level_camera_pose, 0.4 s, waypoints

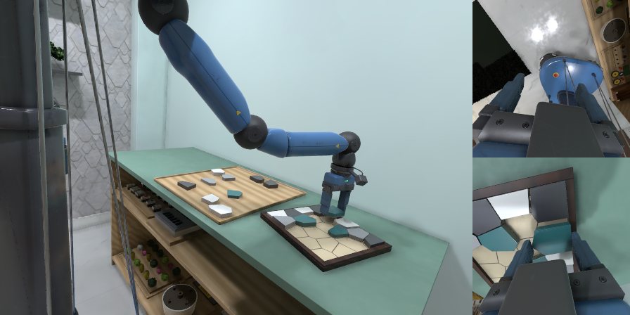R 361 316 754, 0 100 0, 90 0 44, 71. L -645 315 846, 0 100 0, 100 0 6, 94. Base. Camera 1133, 2 23 97, 99 -11 0
R590579438500600500590500544071 L339579462500600500600500506094 B500500500

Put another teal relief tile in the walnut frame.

R590581439500600500590500544061
